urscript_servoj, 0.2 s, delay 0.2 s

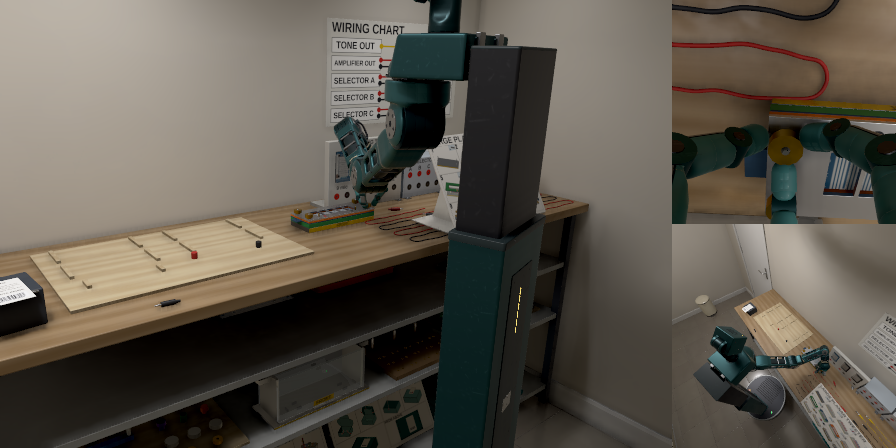R joints 40 54 63 -44 -112 -107, 452 -400 55, 0 0 -100, 67 74 0, 24, tips 0 -21 150, 19 11 151, -16 9 150. Torso joints 595. Base. Camera -476 1026 503, 57 -77 -29, -80 -60 2
servoj([0.6916, 0.9408, 1.1074, -0.7696, -1.9595, -1.8603])
rq_move(214)
set_thumb([0.000, -0.021, 0.150])
set_index([0.019, 0.011, 0.151])
set_middle([-0.016, 0.009, 0.150])
set_torso([0.595])
set_base([0.000, 0.000, 0.0000])

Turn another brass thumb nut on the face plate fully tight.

servoj([0.6962, 0.8720, 1.2665, -0.7041, -1.8588, -2.1275])
set_index([0.018, 0.010, 0.150])
set_base([0.000, 0.000, 0.0001])
